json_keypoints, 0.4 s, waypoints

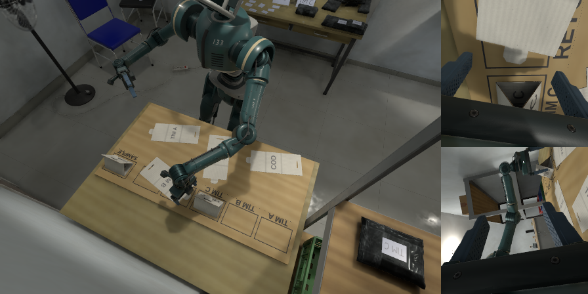R 437 -253 217, 27 96 0, 0 0 -100, 70. L 582 307 63, 0 0 -100, -99 -11 0, 104. Base. Camera 723 672 1050, -37 -37 -85, -70 71 0
{"right": {"points": [404.9, -368.5, 216.4, 437.1, -253.0, 261.5, 437.5, -253.0, 171.6]}, "left": {"points": [582.4, 307.2, 183.3, 520.6, 300.1, 63.5, 643.5, 313.8, 63.1]}, "base": [0.0, 0.0, 0.000]}

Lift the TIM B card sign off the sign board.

{"right": {"points": [404.8, -368.4, 216.2, 437.0, -252.9, 261.3, 437.3, -252.9, 171.3]}, "left": {"points": [581.2, 304.7, 155.5, 544.4, 302.9, 35.6, 617.0, 311.0, 35.4]}}
